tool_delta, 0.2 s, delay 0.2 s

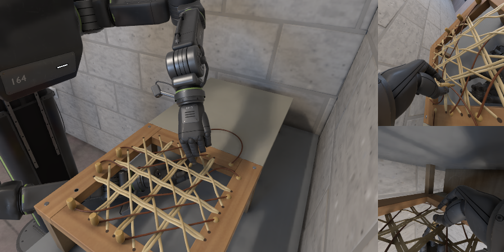R 8 401 387, 66 -67 -35, 73 43 53, 7, tips 12 25 104, 13 53 105, 5 36 62, -8 34 55, -18 33 50. L 23 339 380, 23 97 -1, 4 0 100, 3, tips 13 -29 105, 13 -50 105, 6 -38 52, -9 -36 47, -18 -35 43. Base. Camera 1261, 2 56 83, 100 -3 0

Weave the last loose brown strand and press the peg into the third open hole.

R499499501502500503501t500501500i500499500m500500500r500500499l500500500 L500501503502500486497t500491497i501508497m500500500r500501500l500500500 B500500500
